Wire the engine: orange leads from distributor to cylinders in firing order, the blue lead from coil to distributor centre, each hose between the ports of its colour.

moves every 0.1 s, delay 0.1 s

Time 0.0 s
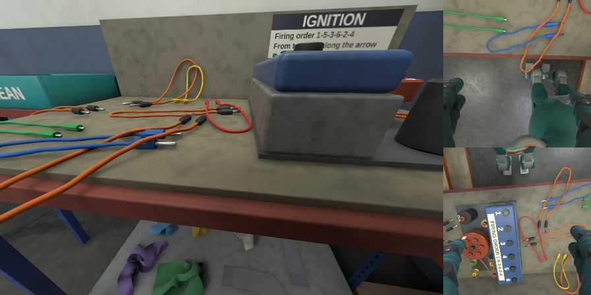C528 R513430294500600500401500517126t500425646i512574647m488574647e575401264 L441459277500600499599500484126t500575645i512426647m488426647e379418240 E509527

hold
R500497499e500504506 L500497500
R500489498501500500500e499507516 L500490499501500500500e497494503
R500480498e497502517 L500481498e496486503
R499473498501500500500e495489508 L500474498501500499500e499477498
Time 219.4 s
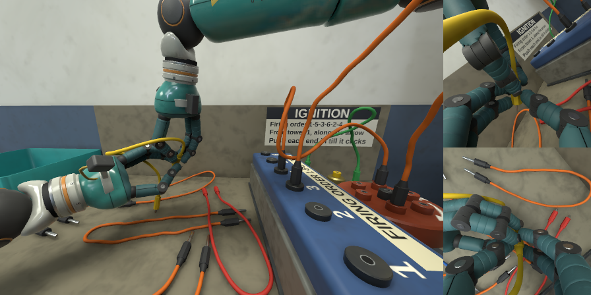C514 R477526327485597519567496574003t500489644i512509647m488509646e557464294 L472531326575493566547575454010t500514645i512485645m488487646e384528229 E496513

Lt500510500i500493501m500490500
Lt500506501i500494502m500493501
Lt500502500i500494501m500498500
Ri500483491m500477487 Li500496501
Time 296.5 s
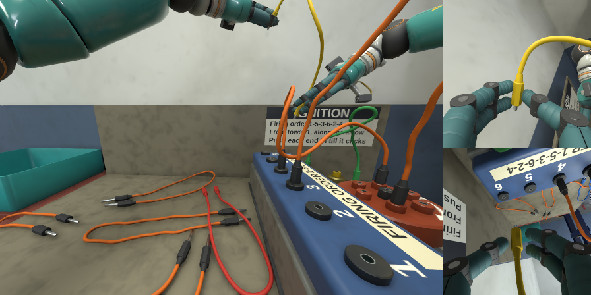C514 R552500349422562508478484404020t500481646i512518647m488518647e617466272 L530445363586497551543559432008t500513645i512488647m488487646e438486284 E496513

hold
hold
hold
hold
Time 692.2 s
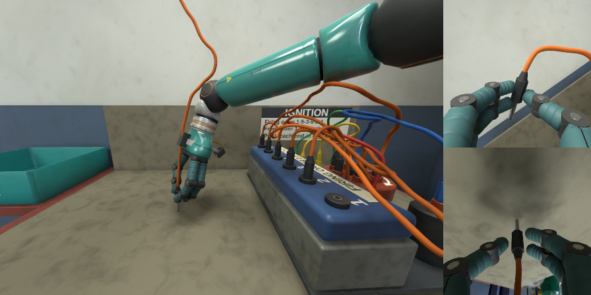C514 R477548327465591479562506422019t500482645i512517647m488518647e555478294 L449438329521500598581556483008t500515646i512490646m488489646e373458240 E496513

Rt500504500i500495500m500494500
Rt500504500i500495500m500495500
Rt500504500i500495500m500494500
Rt500502500i500495500m500494500
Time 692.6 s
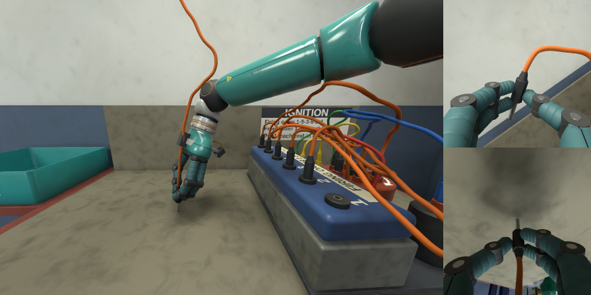C514 R477547327465591479562506422009t500486645i512511647m488512647e555478294 L449438329521500598581556483008t500515646i512490646m488489646e373458240 E496513

Ri500499499m500498499 Lm500510497
Rt500508497i500494497m500494497
Rt500515493i500490495m500489495
Rt500520490i500486494m500486493
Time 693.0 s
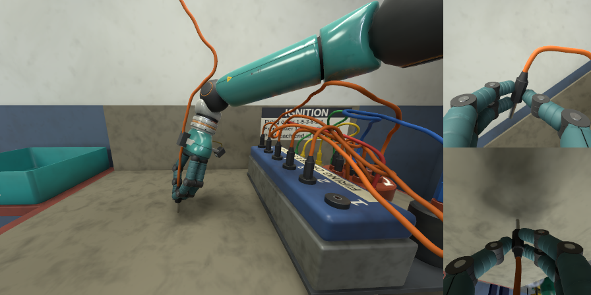C514 R477547327465591479562506422006t500487646i512510646m488510647e555478294 L449438329521500598581556483008t500515646i512490646m488488646e373458240 E496513

Rt500518491i500486494
Rm500485493
Ri500485494
hold
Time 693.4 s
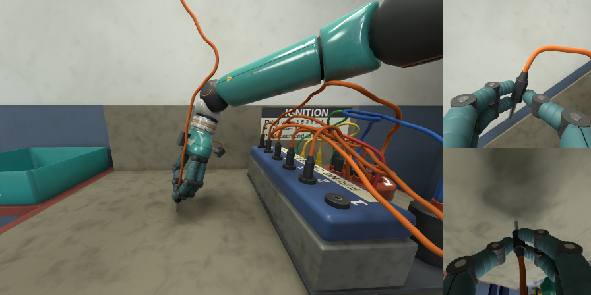C514 R477547327465591479562506422004t500489645i512509646m488510646e555478294 L449438329521500598581556483008t500515646i512490646m488488647e373458240 E496513

hold
R501492501500502499500 L494497502
R504483502500503498500 L487494506
R506473503500505498500 L479490510
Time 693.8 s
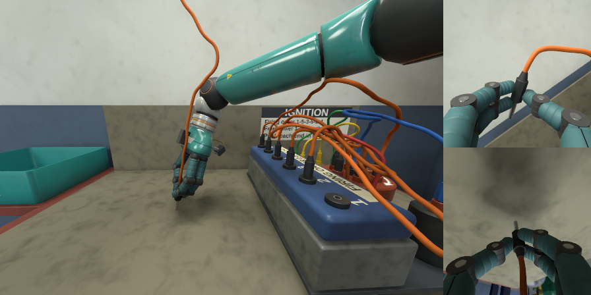C514 R477545327465592480560506421004t500489645i512509647m488510646e555477294 L447437330521500598581556483008t500515646i512490646m488488647e372458240 E496513

R508468503500506497500 L474488513
R509464504500507497500 L471486514
R509464504499507497500e505473498 L470486515t500489495i500509496m500509496
R509463504499507496500 L470489516t500490496i500507497m500508496
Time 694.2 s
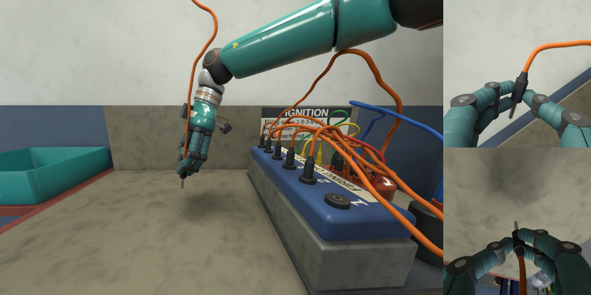C514 R481531329467593483553503415004t500489645i512509647m488510646e559468294 L436432335521500598581556483008t500515646i512490646m488488647e370456234 E496513

R509463504500507496500 L470492517t500491496
R511463505500507496500 L470498520499500500500m500507497
R513463506499507497500 L471504521
R515463507499508497500 L474510522
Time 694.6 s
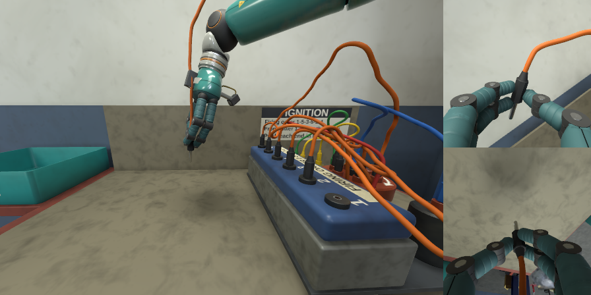C514 R485515331471595486544500410004t500489645i512509647m488510646e560457293 L423429343521500598581556482009t500515645i512490646m488488646e369455230 E496513

R516463508500508496500 L478513521e499504501
R517462509500508496500 L484513516e500503502
R519463509500507497500 L489508510e500503502
R520463509500507497500 L495503505e500500500
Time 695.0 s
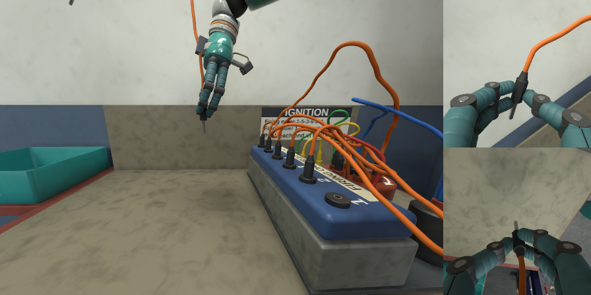C514 R492499334474596489532498405004t500489645i512509647m488510646e562448291 L414434350521500598581556483009t500515645i512490646m488488646e369457231 E496513

R522464510500508496500 Le500500500
R523465511499508496500
R524465512500508496500 L500501500
R523466511500507496500
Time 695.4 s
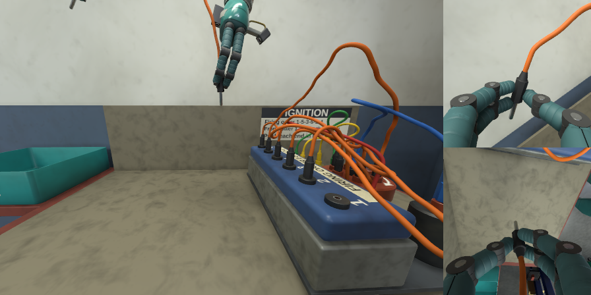C514 R502483339478597491521496402004t500489645i512509647m488510646e562441288 L413435351521500598581556483009t500515645i512490646m488488646e369457231 E496513

R521469510500507497500
R516477508500506497500
R511484505
R505492502500501499500
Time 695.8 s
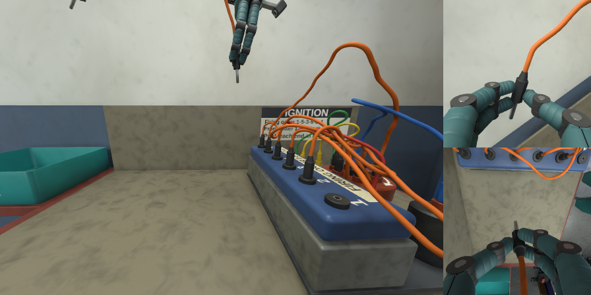C514 R510471343481598493512495401004t500489645i512509647m488510646e559437286 L413435351521500598581556483009t500515645i512490646m488488646e369457231 E496513

hold
L500500500
hold
hold
R507498501501500499500 L507501499500501500500
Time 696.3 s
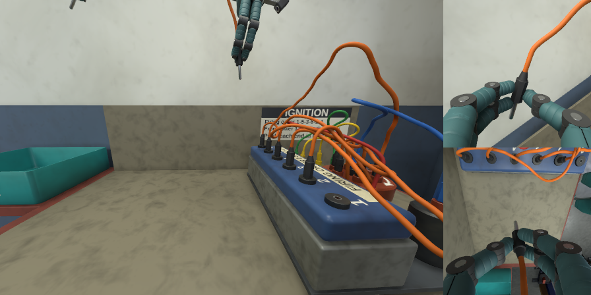C514 R511470343482598493511495401004t500489645i512509647m488510646e558436285 L413435351521500598581556483009t500515645i512490646m488488646e369457231 E496513

R517496503501500498500 L516503499499503500500
R531493505501501497500 L529505498499505500500
R540492506502501496500 L538507497499506500500
R546490506502500495500 L544509496499507499500
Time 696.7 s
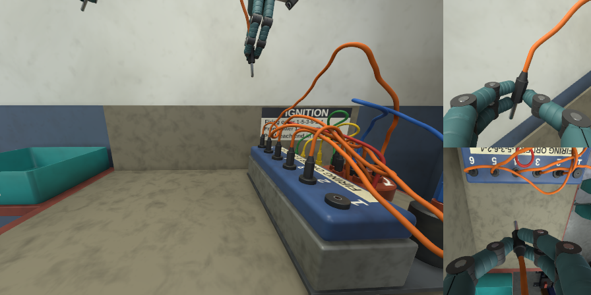C514 R521468345485599495510497401004t500489645i512509647m488510646e561435285 L422436351526501597580556478009t500515645i512490646m488488646e370458233 E496513

R549489506502500494500 L546509496499508499500
R549490506502500494500 L546509496499509499500e508505519
R549492505502500494500 L546509495499509499500e509504519
R551494503501500495500 L546511494499509499500
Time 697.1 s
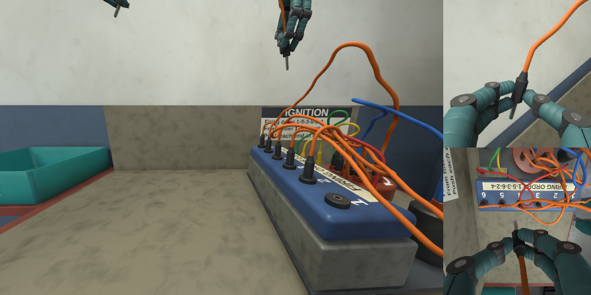C514 R542464347493600498510499401004t500489645i512509647m488510646e569433283 L442440349537502593577555468009t500515645i512490646m488488646e372461241 E496513

R551496501501500496500 L546511492499510499500
R551500498501500496500 L544513490498511499500
R550503496501500497500i500485492 L543515488498512499500
R549506494 L542517486499513499500e509508513
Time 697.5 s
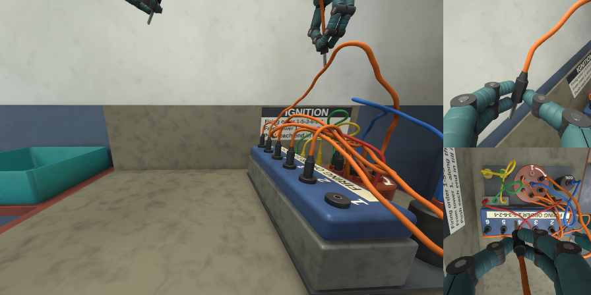C514 R564463347499600500510500400004t500489645i512509647m488510646e580432281 L462446346551504586572552455009t500515645i512490646m488488646e377465250 E496513

R548510492 L540519485499514499500e508508511
R546513490 L538520482498515498500e506509509
R542517488 L536525480498516498500e506512509
R536520487e533505481 L533526479500515497500e505515507
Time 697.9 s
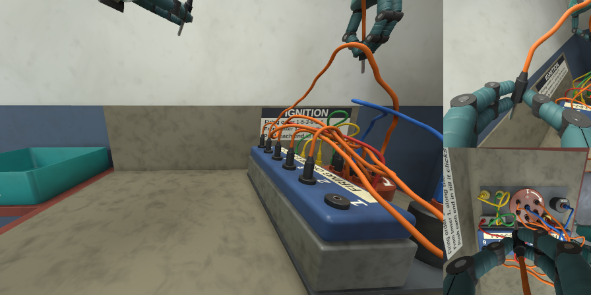C514 R584468343500600500510500400004t500489645i512509646m488510646e595434275 L480455339568504573562550440009t500515645i512490646m488488646e380469255 E496513

R530523487 L531528479500515497500e505518507
R521527487 L525534480500514497500e503522504
R513531488 L519539482500512497500
R507525490 L512539484500510498500
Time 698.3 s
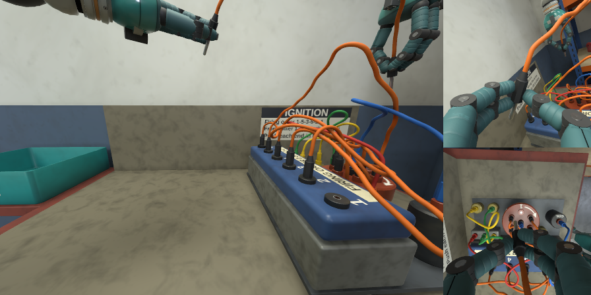C514 R596479338500600500510500400004t500489645i512509646m488510646e609437268 L493468330582501557550548428009t500515645i512490646m488488646e382477258 E496513

R504518492 L506537487499508499500
R501509496 L503528491500506499500
L502519494500504499500
L501510497
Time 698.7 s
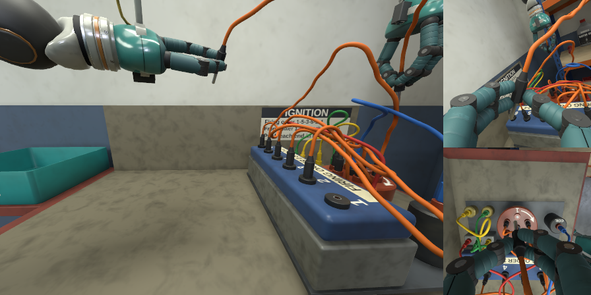C514 R597485335500600500510500400004t500489645i512509646m488510646e615440264 L496482325587499548543547423009t500515645i512490646m488488646e382486257 E496513

hold
hold
hold
hold
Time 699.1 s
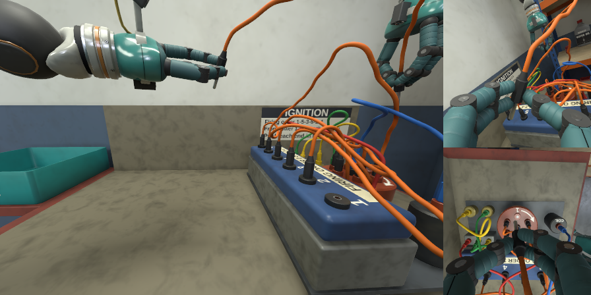C514 R597485335500600500510500400004t500489645i512509646m488510646e615440264 L496484324588499548543546422009t500515645i512490646m488488646e382487256 E496513

R500506500499502504500
R499513500498503508500
R498522501496504513500
R496529501495505517500
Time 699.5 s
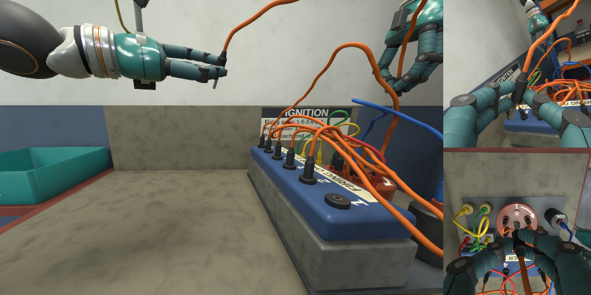C514 R596489335492600498507499400004t500489645i512509646m488510646e615441264 L496484324588499548543546422009t500515645i512490646m488488646e382487256 E496513

R496533501495505516500
R497533500496505513500
R498532500497503508500
R498531500498501505500
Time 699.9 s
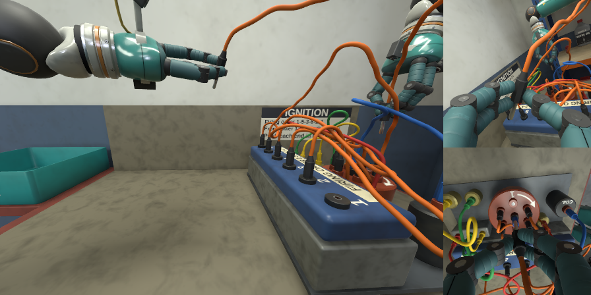C514 R594503335471595493501493400004t500489645i512509646m488510646e618449265 L496484324588499548543546422009t500515645i512490646m488488646e382487256 E496513

R498529501
R499528500
R499522500
R499516500e500502500
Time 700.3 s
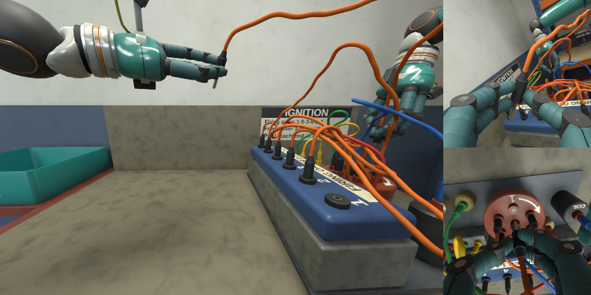C514 R594516335468594491501491400004t500489645i512509646m488510646e619454266 L496484324588499548543546422009t500515645i512490646m488488646e382487256 E496513

R499508500
hold
hold
hold
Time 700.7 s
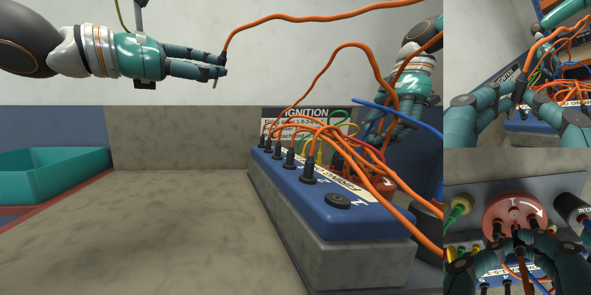C514 R593518335468594492501491400004t500489645i512509646m488510646e619455267 L496484324588499548543546422009t500515645i512490646m488488646e382487256 E496513

hold
hold
R500505500
R501510500
R501512500
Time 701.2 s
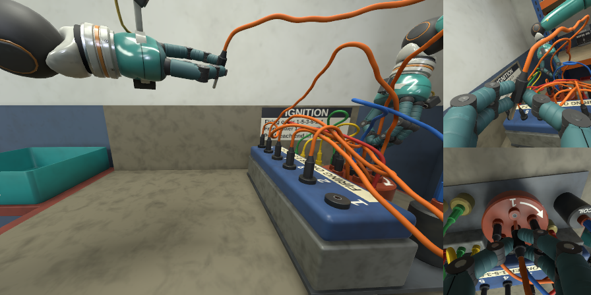C514 R594520336468594492501491400004t500489645i512509646m488510646e619455267 L496484324588499548543546422009t500515645i512490646m488488646e382487256 E496513

R500510500
R500508500
R500507500
R500505500
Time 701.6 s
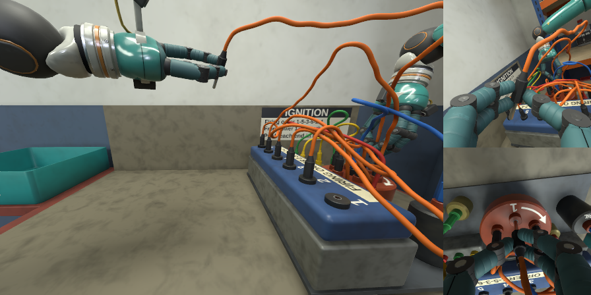C514 R594524336468594492501491400004t500489645i512509646m488510646e619457267 L496484324588499548543546422009t500515645i512490646m488488646e382487256 E496513

hold
hold
hold
R500504500t500521489i500481490m500482491
R500508500t500522489m500481491
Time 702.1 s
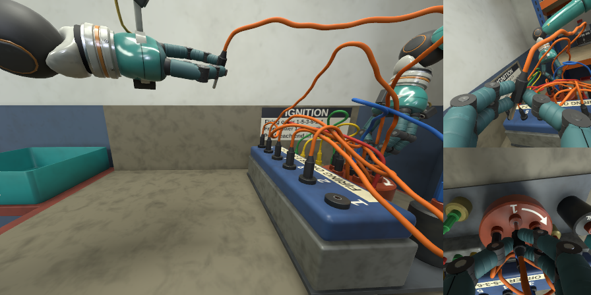C514 R594525336468594492501491400004t500489645i512509646m488510646e619457267 L496484324588499548543546422009t500515645i512490646m488488646e382487256 E496513

R500510500
R500511501i500480490
R499514500500501500500
R499515500
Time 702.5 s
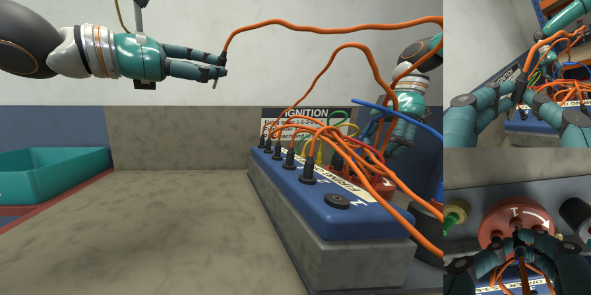C514 R594529336468594492501492400003t500489644i512509646m488510646e619459268 L496484324588499548543546422009t500515645i512490646m488488646e382487257 E496513

R499515500
R499517500t500522488i500481491
R498520500
R498515500
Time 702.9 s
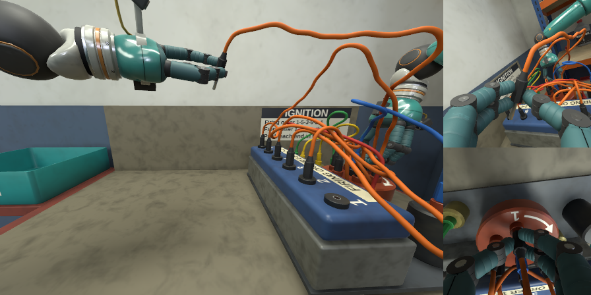C514 R593532336468594492500492400003t500490644i512510646m488510646e619460268 L496484324588499548543546422009t500515645i512490646m488488646e382487257 E496513

R498513500
R498513500 L500500502
hold
hold
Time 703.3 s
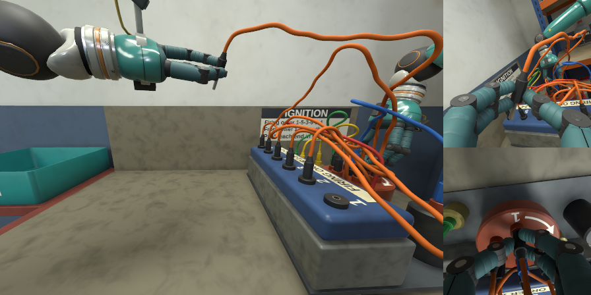C514 R593532336468594492500492400003t500490644i512510646m488510646e619461269 L496484324588499548543546422009t500515645i512490646m488488646e382487257 E496513

R498509500
R498505500
R498501499
R499498499
hold
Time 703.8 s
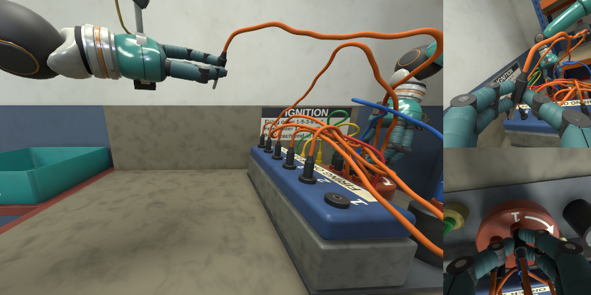C514 R593531336468595492500491400003t500490644i512510646m488510646e619460268 L496484324588499548543546422009t500515645i512490646m488488646e382487257 E496513

R498498500
R498498500500500501500
hold
hold
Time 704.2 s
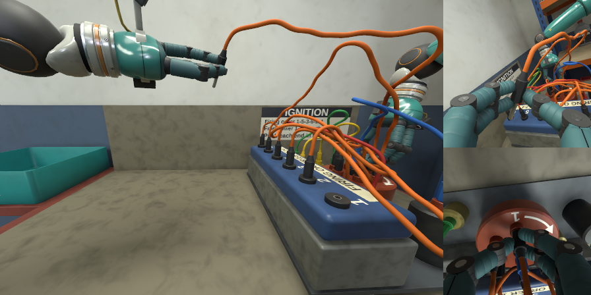C514 R593531336468594492500491400003t500490644i512509647m488510647e619460268 L496483324588499548543547422009t500515645i512490646m488488646e382486256 E496513

hold
L499502499
hold
L499502500
hold
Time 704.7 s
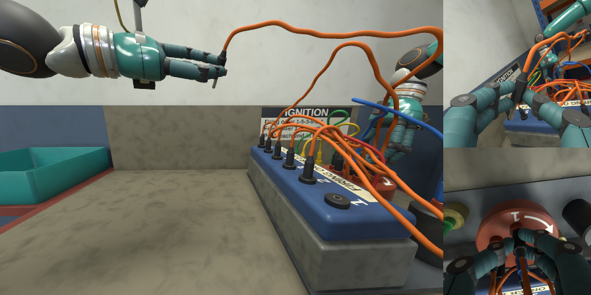C514 R593531335468594492500491400003t500490644i512509647m488510647e619460268 L496484324588499548543547422009t500515645i512490646m488488646e381487256 E496513

hold
hold
R500500500500500500500
hold
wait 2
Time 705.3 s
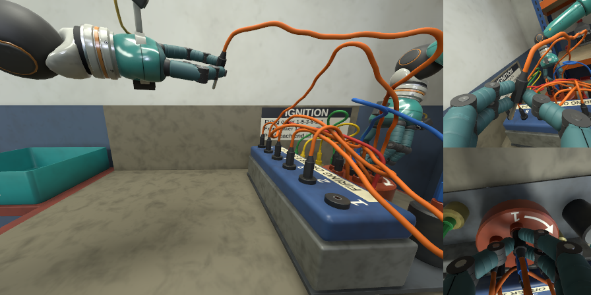C514 R593531336468595492500491400003t500490644i512510647m488510647e619460268 L495484324588499548543547422009t500515645i512490646m488488646e382487256 E496513

Rt500514494i500488495m500488495
Rt500502499i500498499m500498499
Rt500499500i500501500m500501500
Rt500498500i500503500m500502500
Rt500497500i500504500m500503500
Rt500494500i500508500m500507500
R500500499t500490500i500510499m500510499
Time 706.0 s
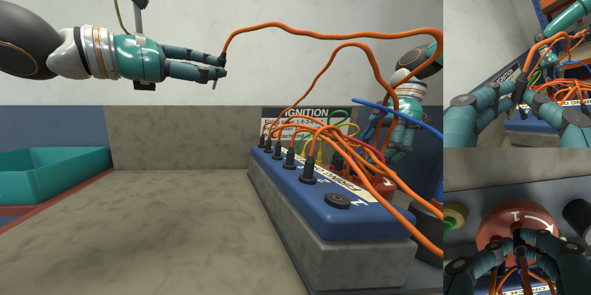C514 R593531336468594492500491400008t500487645i512512647m488513647e619460268 L495484324588499548543546422009t500515645i512490646m488488646e382487256 E496513

Rt500493501i500507500
R500500500m500504500
hold
hold
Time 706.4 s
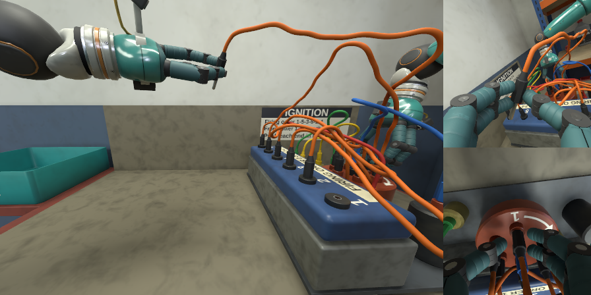C514 R593531336468594492500491400025t500478645i512521647m488520646e619460268 L496484324588499548543546422009t500515645i512490646m488488646e382487256 E496513

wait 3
R500497500m500502500
R500489500
R503480500
R509473500m500499500
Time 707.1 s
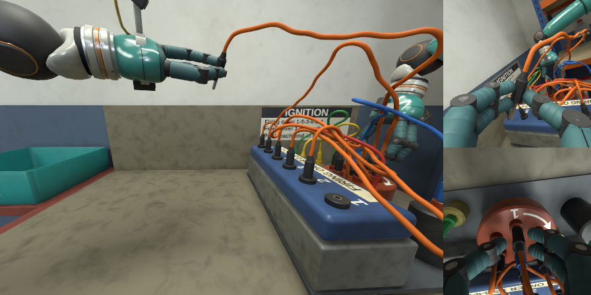C514 R593528335468594492500491400026t500478645i512521647m488521647e619459268 L495484324588499548543546422009t500515645i512490646m488488646e382487256 E496513

R514467500500499500500m500499500
R516460501501498498500
R514454503502498495500
R507447506503496491500
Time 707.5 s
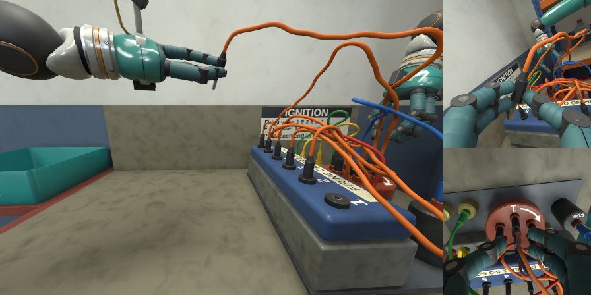C514 R599513336470595492502492400025t500478645i512521647m488521646e620455266 L495484324588499548543546422009t500515645i512490646m488488646e382487256 E496513

R500443508504494488500
R493440510505492487500e479473508
R486440511506488487500e474471510
R476442512507482489500e470472511
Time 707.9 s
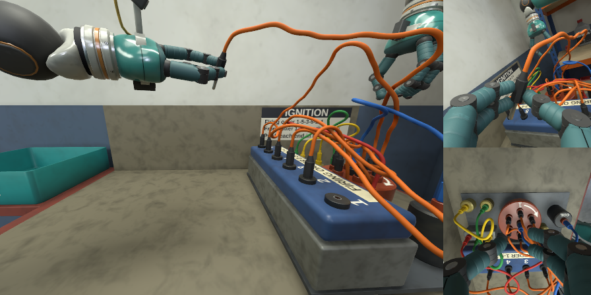C514 R599488340487599497511498401025t500478645i512521647m488521646e614445268 L496484324588499548543546422009t500515645i512490646m488488646e382487256 E496513

R466449513507477492500
R457456513506472495500
R450464512506468497500
R445470510506466499500
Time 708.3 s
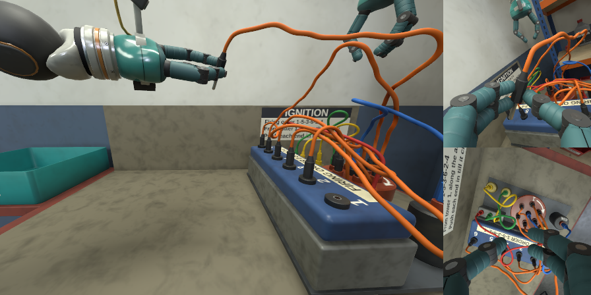C514 R584467345497600504546505411025t500478645i512521647m488521646e600435273 L496484324588499548543546422009t500515645i512490646m488488646e382487256 E496513

R441475506506465500500
R439481502507466501500
R438486498508467502500
R438490494508469502500
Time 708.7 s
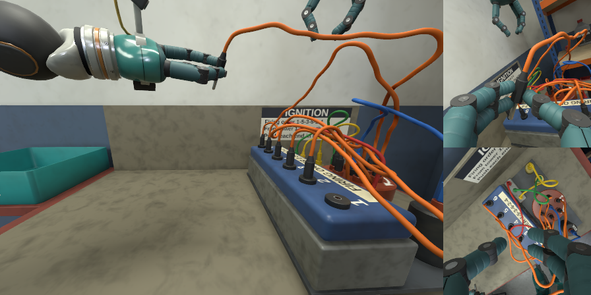C514 R558457347493599511583512446025t500478645i512521647m488521646e587430277 L496484324588499548543546422009t500515645i512490646m488488646e382487256 E496513

R438494491508471502500
R437498488508472502500e490495499
R438502484509474503500
R442506478510477504500
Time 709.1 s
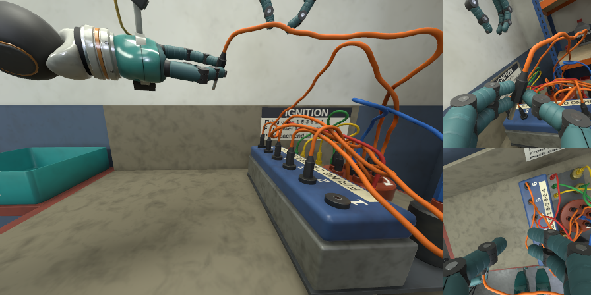C514 R530454343484597519598518489025t500478645i512521647m488521646e581428278 L496484324588499548543546422009t500515645i512490646m488488646e382487256 E496513

R448511474510480504500
R460516472509486505500
R472518474507492505500
R483514481504495504500
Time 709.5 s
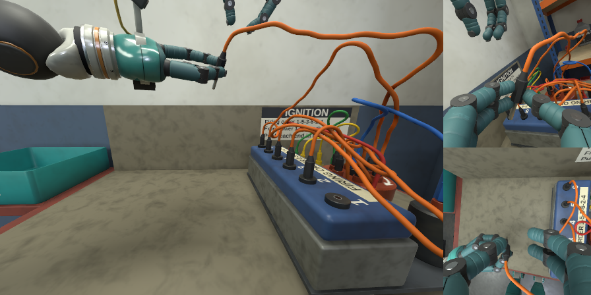C514 R510460332473592527596523517025t500478645i512521647m488521646e584429277 L495484324588499548543546422009t500515645i512490646m488488646e382487256 E496513

R490508488502497503500
R496504495
hold
hold
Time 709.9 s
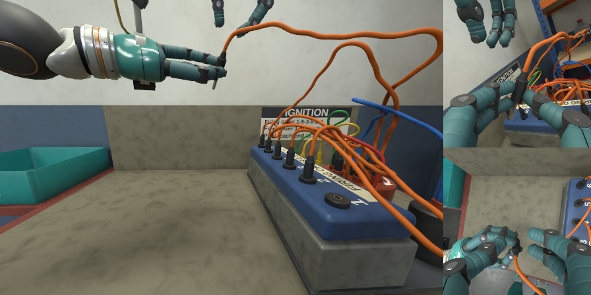C514 R506463328469591529594526521025t500478645i512521647m488521646e587430277 L495484324588499548543546422009t500515645i512490646m488488646e382487256 E496513

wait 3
L500499500
hold
L500499500
hold
